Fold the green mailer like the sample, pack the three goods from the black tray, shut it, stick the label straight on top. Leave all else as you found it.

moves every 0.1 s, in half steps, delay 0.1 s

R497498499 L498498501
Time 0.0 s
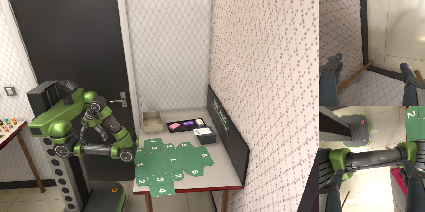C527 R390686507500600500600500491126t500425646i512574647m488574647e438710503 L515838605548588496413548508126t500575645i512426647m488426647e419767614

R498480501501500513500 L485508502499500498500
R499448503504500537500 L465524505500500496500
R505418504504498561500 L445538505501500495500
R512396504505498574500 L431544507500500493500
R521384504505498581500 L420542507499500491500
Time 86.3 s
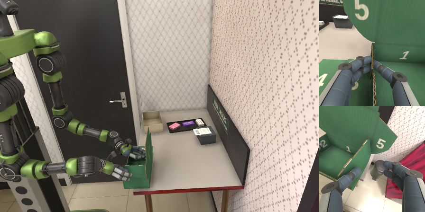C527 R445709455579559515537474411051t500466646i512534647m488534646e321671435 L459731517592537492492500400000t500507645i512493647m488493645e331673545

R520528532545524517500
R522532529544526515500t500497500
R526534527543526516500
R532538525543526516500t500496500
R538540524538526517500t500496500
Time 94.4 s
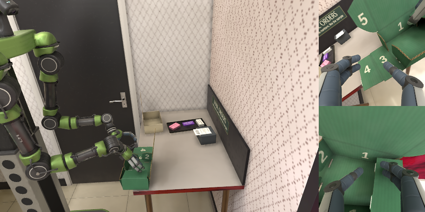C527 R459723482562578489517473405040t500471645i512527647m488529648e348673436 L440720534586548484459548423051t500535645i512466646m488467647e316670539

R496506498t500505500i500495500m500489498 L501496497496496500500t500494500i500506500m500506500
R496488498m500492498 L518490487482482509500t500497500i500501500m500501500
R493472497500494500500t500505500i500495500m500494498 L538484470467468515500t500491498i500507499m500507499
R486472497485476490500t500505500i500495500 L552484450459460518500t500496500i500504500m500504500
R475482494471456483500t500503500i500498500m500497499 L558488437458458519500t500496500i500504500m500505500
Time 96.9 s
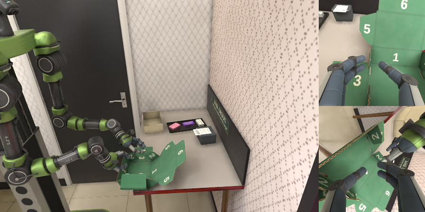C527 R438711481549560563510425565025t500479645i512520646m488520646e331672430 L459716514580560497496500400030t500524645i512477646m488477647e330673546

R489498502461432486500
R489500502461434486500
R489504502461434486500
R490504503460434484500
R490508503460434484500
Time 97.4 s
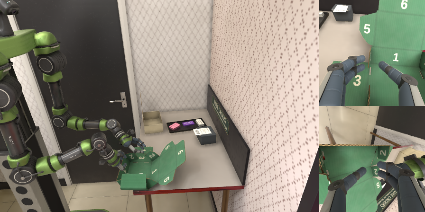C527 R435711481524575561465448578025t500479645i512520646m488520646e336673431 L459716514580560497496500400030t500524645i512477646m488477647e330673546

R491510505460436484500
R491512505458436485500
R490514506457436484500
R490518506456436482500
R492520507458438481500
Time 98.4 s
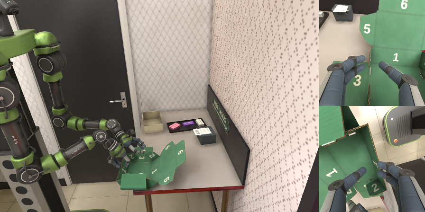C527 R432720483508599512402505520025t500479645i512520646m488520646e339673431 L458716514580560497496500400030t500524645i512477646m488477647e330673546

hold
hold
hold
R489498497499500491500 L513498499500500519500
R480496494499500482500 L527500498501500537500
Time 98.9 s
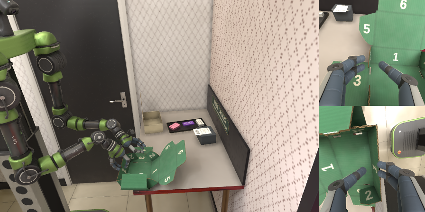C527 R431722483513599503401513504025t500479645i512520646m488520646e338673430 L458716514580560497496500400030t500524645i512477646m488477647e330673546

R470500490497500472500 L538498498501500548500
R469506488497500464500 L539500499503498552500
R472514489496500463500 L539498499503498555500
R479520489497500469500 L538500500503500552500
R494526494497500480500 L535510500501500544500
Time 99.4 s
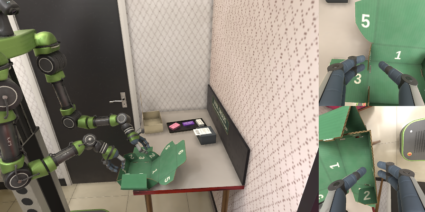C527 R427723481533594500406533504025t500479645i512520646m488520646e330671421 L466717514555583498497500400030t500524645i512477646m488477647e350673543

R505528497499500494500 L531522500502500534500
R507520500 L523532500500500523500
L519534500501500513500
L509526499500500507500
R497498499
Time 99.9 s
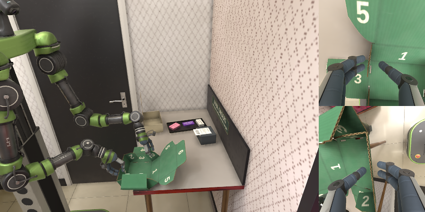C527 R427728480540592499408540504025t500479645i512520646m488520646e330671419 L472723514533594499496500400030t500524645i512477646m488477647e368669541

hold
hold
hold
hold
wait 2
L497496499
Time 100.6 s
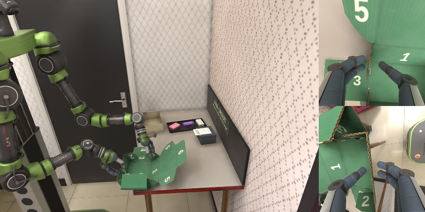C527 R427728480540592499408540504025t500479645i512520646m488520646e330671419 L473725513532595499496500400030t500524645i512477646m488477647e370669541

hold
hold
hold
R501504502500498496500t500504500i500496500m500496500 L500500504t500497500i500504500m500505499
R504508502499498491500t500505500i500495500 L503500505t500496500i500505500m500506499
Rt500505500m500496500 L503498505501498497500t500496500
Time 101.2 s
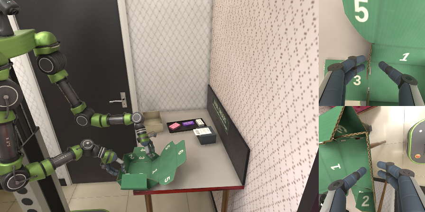C527 R427728480541591499409541503024t500479645i512520646m488519646e330671419 L473724514532595499496500400029t500524645i512477646m488478647e370669541

R500504500t500505500i500495500m500496500 Lt500496500i500505500m500505500
Rt500505500i500495500m500496500 Lt500496500i500505500m500504500
Rt500505500i500495500m500496500 L497498499500500500500t500496500i500505500m500504500
Rt500505500i500495500m500496500 Lt500496500i500505500m500504500
Rt500505500i500495500m500496500 Lt500496500i500505500m500504500
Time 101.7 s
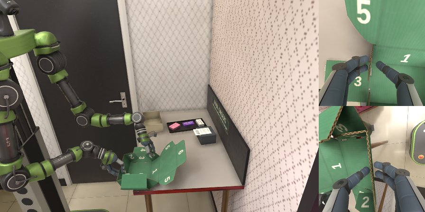C527 R428729480544590499410544503009t500487645i512512647m488513646e330671419 L473724514533595499497500400015t500517645i512485646m488485646e369669541

Rt500505500i500495500m500495500 Lt500496500i500505500m500504500
Rt500505500i500495500m500495500 Lt500496500i500505500m500505500
Rt500499500i500500499m500495500 Lt500496500i500505500m500505500
Rt500506497i500495497m500497498 Lt500496500i500505500m500505500
Rt500516491i500487494m500489494 Lt500496500i500505500m500505500
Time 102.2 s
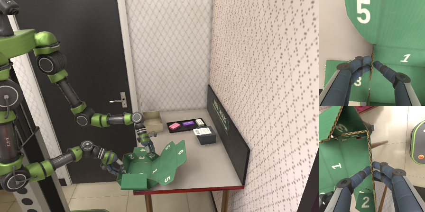C527 R428729480544590499410544503000t500491646i512509647m488509647e330671419 L473724514532595499497500400003t500512645i512491647m488491647e370669541

Rt500526484i500480490m500483490 L497500499499500498500t500496498i500504498m500503498
R503496501501500509500t500527483i500478489m500480489 L488500500500500488500t500486493i500511494m500510495
R507494500501500518500 L477502500499500475500t500477486i500518489m500517490
R510492501500500523500t500525485 L469502500498500466500t500475484i500521488m500520489
R510492501501500525500 L468502501499500463500t500476486
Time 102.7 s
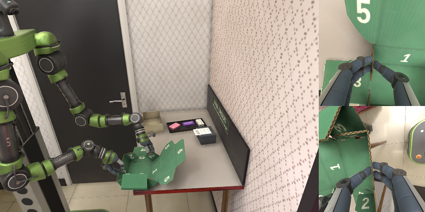C527 R428729480539592499408539503000t500494644i512507646m488507646e330671421 L472724514538592499497500400000t500509644i512494646m488494646e365670542

R510492501500498528500 L468504501499500463500
R513494502500498528500 L469506500499500463500
R514494501500500528500 L469508500499500463500
R514494501501500525500 L469512500500500462500
R512494500501500525500 L469514500500502462500
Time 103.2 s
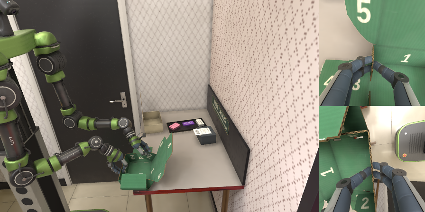C527 R431728480519598500402519503000t500494644i512507646m488507646e335673427 L466725514562578498497500400000t500508644i512494646m488494646e346673544

R512496500502500527500 L469516500499502463500
R512496500500500528500 L472518500499500463500
R512496500501500525500 L475520501498500466500
R509496499500498516500 L482516501500500477500
R504498500501500509500 L489510502500500488500
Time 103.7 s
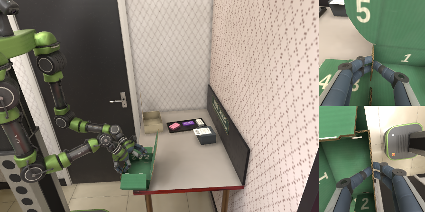C527 R433727480499600501400499503000t500494644i512508646m488507646e343673434 L461728514582557498497500400000t500508644i512494646m488494646e333673545

hold
R500498500500500500500
hold
R501498502500498500500
R509498504500496507500 L501504502500500500500
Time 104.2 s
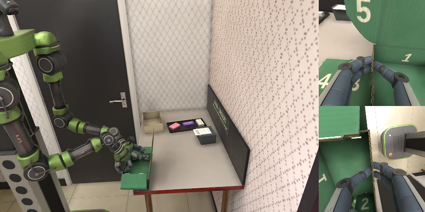C527 R434727480495600501400495503000t500494644i512508646m488507646e345673435 L460728515585552498498500400000t500508644i512494646m488494646e332673546

R522498505499494514500 L503504505499498498500
R530500507500492519500 L505506509500496496500
R536498509500492519500 L505506511500496496500
R536498509501492521500 L505506511501494497500
R535496507500492519500 L505504511500496496500
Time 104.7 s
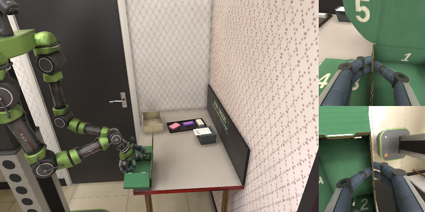C527 R439727481483599500401483498000t500494644i512508646m488508646e354672440 L461729517587550500500500400000t500508644i512494646m488494646e332673546

R523496507501494513500 L500504504499498491500
R512496504t500523486i500477488m500479489 L498504501500500484500
L495504496500502481500
L495504496500502481500
L496502498501500486500
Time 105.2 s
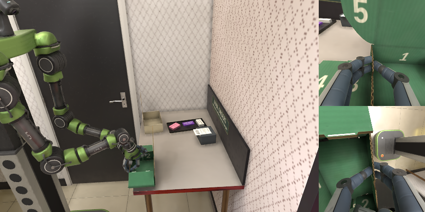C527 R443727482476597499403476495000t500494644i512508646m488508646e362671443 L462730518591541502502500400000t500508644i512494646m488494645e332673546

hold
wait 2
L498500497
Rt500517491i500483492m500483492
Rt500506498i500494498m500494498
R501496502t500499500i500501500m500501500 L498500497499502498500
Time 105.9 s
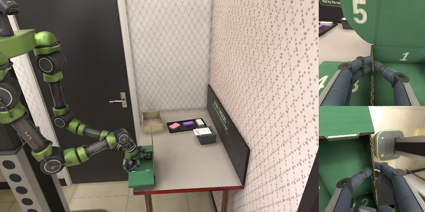C527 R443727482476597499403476495000t500494644i512508646m488509646e362671443 L462730518593537503503500400000t500508644i512493646m488495645e332673546

R501494502t500498500i500502500m500502500
R501490502t500497499i500503499m500503499
R504474500t500496500i500503499m500503499
R508458498503502501500t500487500i500511499m500512499
R510448489518518510500t500479501i500522499m500522499
